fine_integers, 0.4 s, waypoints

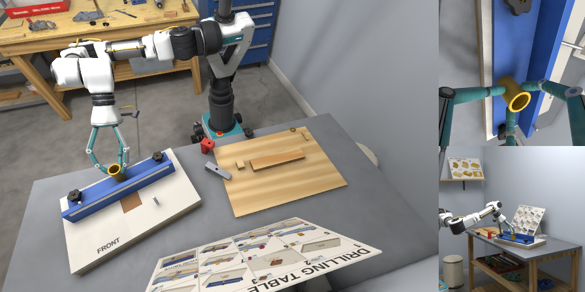R 521 -558 88, 55 -19 -81, 77 -25 58, 32, tips 0 -19 196, 22 10 198, -23 10 198. Base. Camera 963 -365 654, -57 20 -79, 36 93 -2
52077,-55842,8831,21022,15189,4744,3215,0,-1858,19636,2164,1005,19818,-2275,1034,19806,0,0,0

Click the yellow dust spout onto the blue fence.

52056,-55877,8754,21117,15238,4720,3536,0,-2079,19673,2324,1057,19843,-2422,1166,19835,3,-2,0
